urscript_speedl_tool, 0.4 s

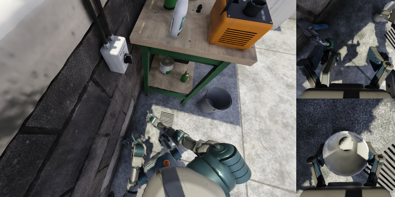R 17 1175 212, -19 93 33, 86 0 51, 78. L -98 937 -25, -17 94 30, 86 0 50, 96. Base. Head -30 69. Camera 1276, 0 93 36, 100 0 0

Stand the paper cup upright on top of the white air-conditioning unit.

speedl(in_tool([0.002, 0.003, -0.139, 0.00, 0.00, 0.00]), a=5) # right
rq_move(48) # right
speedl(in_tool([0.000, 0.000, 0.000, 0.00, 0.00, 0.00]), a=5) # left
rq_move(0) # left
set_base([0.000, 0.000, 0.000])
set_head([0.00, 0.00])
